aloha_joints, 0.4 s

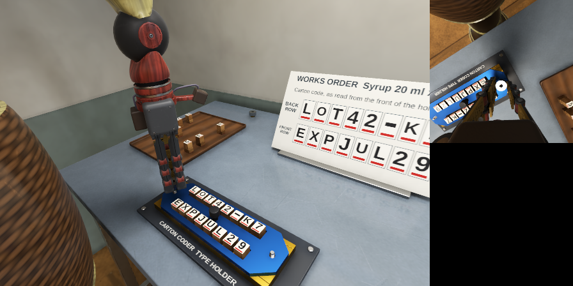R joints 37 10 56 107 1 7 -166, 316 -210 72, 0 1 -100, 78 63 0, 26. Torso joints 411. Base. Camera -24 -451 370, 81 33 -49, 32 -94 -9
[0.638, 0.169, 0.986, 1.860, 0.021, 0.130, -2.905, 0.20, 0.411, 0.000, 0.000, 0.000]

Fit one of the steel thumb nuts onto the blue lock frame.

[0.638, 0.186, 0.995, 1.847, 0.022, 0.117, -2.905, 0.00, 0.411, 0.000, 0.000, 0.000]
